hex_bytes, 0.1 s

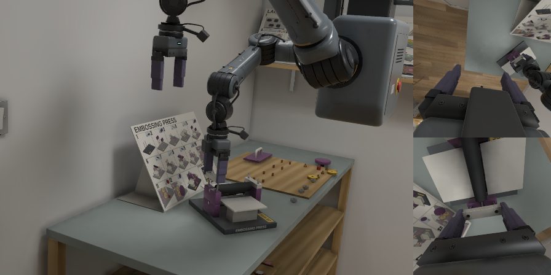R 60 461 1458, 0 100 0, 44 0 -90, 79. L -89 159 1263, 0 100 0, 47 0 88, 94. Base. Camera 1459, 2 23 97, 100 -8 0

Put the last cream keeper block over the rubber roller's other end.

80280281C80080080042F800800800800800800000800800800
